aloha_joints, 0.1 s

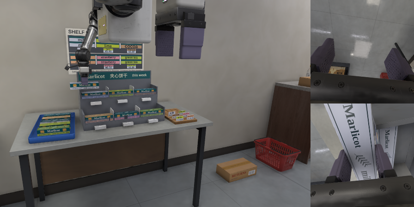R joints 36 100 -101 134 39 -42 -124, 144 -451 298, 1 0 -100, 2 -100 0, 45. L joints 91 33 91 124 90 88 23, 48 622 525, 0 0 -100, 0 -100 0, 94. Torso joints 626. Base. Camera 245 996 529, -37 -89 -25, -92 38 3
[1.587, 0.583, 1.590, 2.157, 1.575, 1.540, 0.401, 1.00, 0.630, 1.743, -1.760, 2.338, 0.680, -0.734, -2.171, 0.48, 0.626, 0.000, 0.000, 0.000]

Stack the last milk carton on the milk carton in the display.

[1.586, 0.583, 1.595, 2.157, 1.578, 1.537, 0.402, 1.00, 0.645, 1.845, -1.858, 2.301, 0.679, -0.611, -2.275, 0.41, 0.627, 0.000, 0.000, 0.000]
